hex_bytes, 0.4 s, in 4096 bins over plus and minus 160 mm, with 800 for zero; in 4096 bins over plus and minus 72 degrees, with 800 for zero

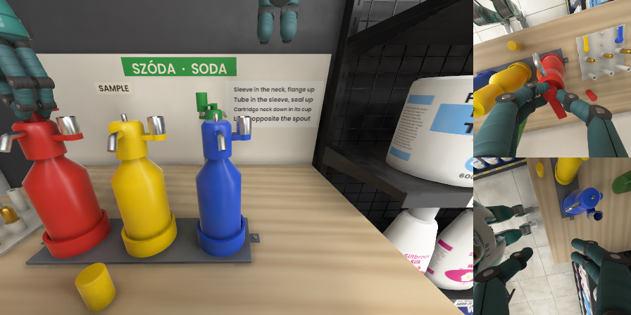R 33 -62 167, -1 100 -1, 17 1 98, 59, tips 0 -39 145, 12 38 147, -12 37 147. L -334 29 278, 0 100 3, -95 -1 30, 10, tips 0 14 143, 12 -12 144, -12 -14 145. Base. Camera 303, 0 37 93, 100 0 0

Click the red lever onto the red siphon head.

80080080080080080086C8008008008008008008008008008038008157D37C9802FFF800800800800800800800800800800800800
